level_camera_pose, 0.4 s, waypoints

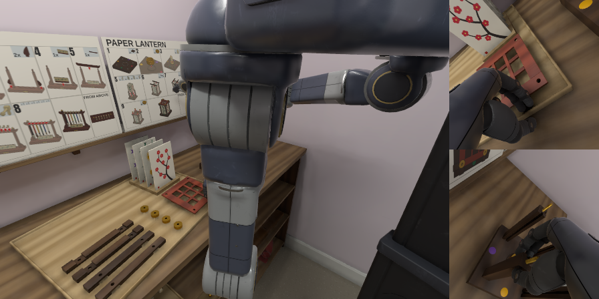R -57 311 884, 1 100 -1, 58 0 81, 17, tips 15 30 124, 23 62 125, 6 62 125, -10 43 56, -22 42 51. L -11 477 627, 0 100 0, 87 1 -50, 15, tips 15 -32 125, 23 -62 126, 6 -62 126, -10 -40 66, -21 -39 60. Base. Camera 498, 1 41 91, 100 -3 0
R486578471501600499558500581017t500500500i500500500m500500500r500500500l500500500 L497619407500600500587501450015t500500500i500500500m500500500r500500500l500500500 B500500500

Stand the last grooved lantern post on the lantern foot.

R486578471501600499558500581002t501516495i499492497m499492497 L498620406500600500587500450016t500500499i500500499m500499500l501500500
